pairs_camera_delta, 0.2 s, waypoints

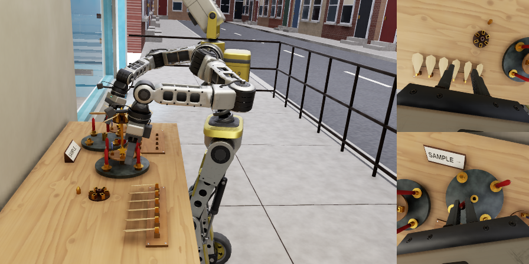R -401 -50 1584, -38 92 8, -56 -30 77, 12. L -209 76 1090, -26 92 30, -6 -32 94, 40. Base. Camera 610, 5 -94 -33

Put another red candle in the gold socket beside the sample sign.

R: position x=-49 y=+8 z=-25 rotation rx=-0.1 ry=-0.2 rz=+0.4 grip=-4 | L: position x=+0 y=+0 z=+0 rotation rx=+0.1 ry=+0.0 rz=+0.0 | base forward=+0 left=+0 turn_left=+0.0
